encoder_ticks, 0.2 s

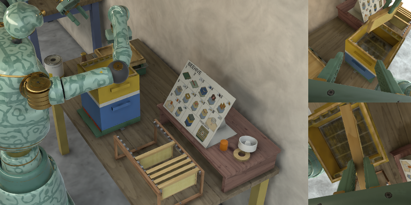R joints 101 13 -67 80 136 -130 35, 533 -19 412, 2 16 -99, 98 -19 -1, 16. L joints 86 78 -55 118 135 -74 0, 476 250 458, 38 -66 -65, -87 -50 0, 62. Torso joints 271. Base. Camera -294 -1726 1664, 39 66 -64, 86 -51 0
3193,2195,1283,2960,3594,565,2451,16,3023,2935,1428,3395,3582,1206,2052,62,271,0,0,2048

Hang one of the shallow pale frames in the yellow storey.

3172,2117,1319,2883,3564,532,2369,0,3023,2935,1428,3396,3582,1207,2051,62,271,0,0,2048
